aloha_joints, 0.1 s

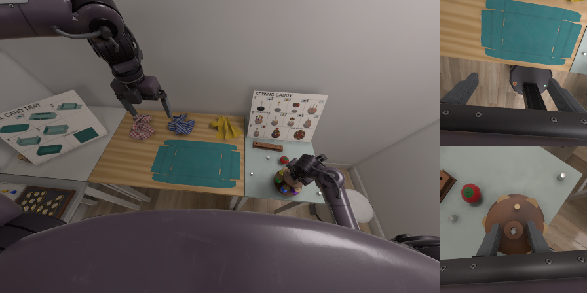R joints -17 23 7 110 -44 -80 102, 392 -352 144, 20 -28 -94, -82 -57 0, 42. L joints 139 45 -131 108 -77 30 145, 462 249 463, 0 0 -100, 0 -100 0, 110. Torso joints 875. Base. Camera 123 3 821, 52 3 -85, 5 -100 0
[2.422, 0.781, -2.288, 1.889, -1.337, 0.520, 2.528, 1.00, -0.299, 0.404, 0.114, 1.923, -0.762, -1.394, 1.780, 0.38, 0.875, 0.000, 0.000, 0.000]

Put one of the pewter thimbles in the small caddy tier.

[2.422, 0.781, -2.288, 1.890, -1.338, 0.519, 2.528, 1.00, -0.299, 0.385, 0.132, 1.934, -0.775, -1.409, 1.770, 0.38, 0.875, 0.000, 0.000, 0.000]
